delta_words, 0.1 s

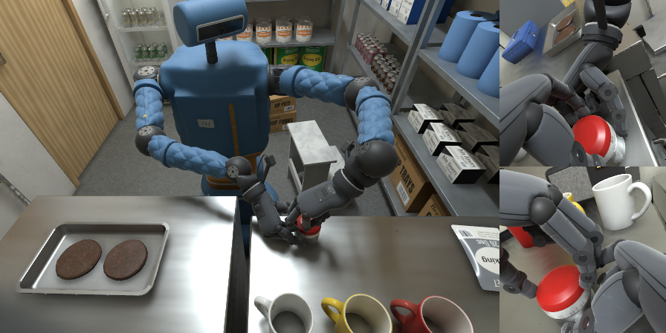R 102 578 353, 82 57 -6, -13 7 -99, 35, tips 17 12 123, 27 82 125, 6 45 63, -14 43 56. L 116 535 352, -1 100 0, 98 1 21, 51, tips 18 -11 124, 26 -79 125, 6 -80 124, -13 -41 62. Camera 600, -3 70 71, 100 5 0

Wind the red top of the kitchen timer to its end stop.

R right 1 away 1 tipaway 0 close 15t500503500i500497500m500500500r500500500 L left 1 up 2 tipaway 0 open 1t500501500i500499500m500499500r500500500
